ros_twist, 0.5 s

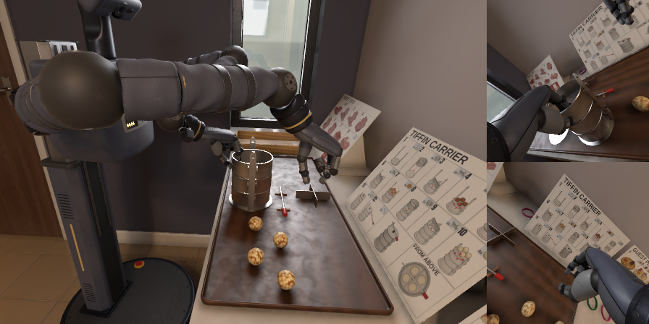R 647 -159 196, 0 0 -100, 97 22 0, 10, tips 15 29 125, 16 64 125, 6 43 75, -10 40 66, -21 39 60. L 425 0 142, 30 20 -93, -82 -45 -36, 0, tips 16 -40 124, 24 -54 125, 7 -55 125, -10 -43 56, -22 -42 51. Base. Camera 574 -708 454, -15 91 -39, 98 18 3

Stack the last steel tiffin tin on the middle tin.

right_twist: {linear: {x: 0.000, y: 0.000, z: 0.000}, angular: {x: 0.00, y: 0.00, z: 0.00}}
right_gripper: {position: 0.010}
right_thumb: {thumb_x: 0.000, thumb_y: 0.000, thumb_z: 0.000}
right_index: {index_x: 0.000, index_y: 0.000, index_z: 0.000}
right_middle: {middle_x: 0.000, middle_y: 0.000, middle_z: 0.000}
right_ring: {ring_x: 0.000, ring_y: 0.000, ring_z: 0.000}
right_little: {little_x: 0.000, little_y: 0.000, little_z: 0.000}
left_twist: {linear: {x: 0.000, y: 0.000, z: -0.003}, angular: {x: 0.00, y: 0.00, z: 0.00}}
left_gripper: {position: 0.009}
left_thumb: {thumb_x: -0.005, thumb_y: 0.042, thumb_z: 0.013}
left_index: {index_x: 0.004, index_y: -0.025, index_z: 0.006}
left_middle: {middle_x: 0.002, middle_y: -0.026, middle_z: 0.009}
left_ring: {ring_x: 0.000, ring_y: 0.000, ring_z: 0.000}
left_little: {little_x: 0.000, little_y: 0.000, little_z: 0.000}
cmd_vel: {linear: {x: 0.000, y: 0.000}, angular: {z: 0.000}}
